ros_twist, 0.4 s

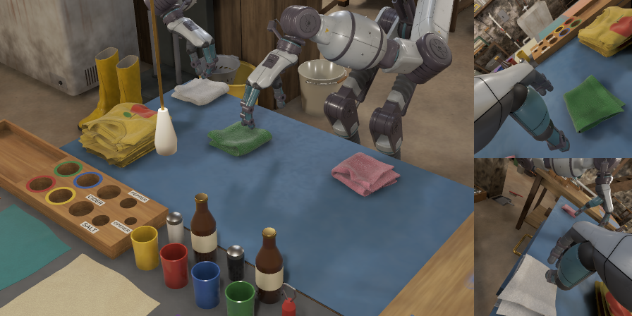R 868 -156 894, 0 10 -99, 1 99 10, 13, tips 22 42 152, 30 76 154, 6 76 154. L 985 177 917, 0 1 -100, -100 8 0, 110, tips 21 7 153, 30 -123 155, 6 -123 154. Base. Camera 2213 1158 1805, -63 -55 -55, -65 76 -3

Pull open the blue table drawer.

right_twist: {linear: {x: -0.008, y: 0.004, z: 0.002}, angular: {x: 0.01, y: -0.01, z: -0.05}}
right_gripper: {position: 0.010}
right_thumb: {thumb_x: -0.002, thumb_y: -0.011, thumb_z: 0.005}
right_index: {index_x: 0.000, index_y: 0.004, index_z: 0.003}
right_middle: {middle_x: 0.000, middle_y: 0.001, middle_z: 0.004}
left_twist: {linear: {x: 0.000, y: 0.000, z: 0.000}, angular: {x: 0.00, y: 0.00, z: 0.00}}
left_gripper: {position: 0.110}
left_thumb: {thumb_x: 0.000, thumb_y: 0.000, thumb_z: 0.000}
left_index: {index_x: 0.000, index_y: 0.000, index_z: 0.000}
left_middle: {middle_x: 0.000, middle_y: 0.000, middle_z: 0.000}
cmd_vel: {linear: {x: 0.000, y: 0.000}, angular: {z: 0.000}}
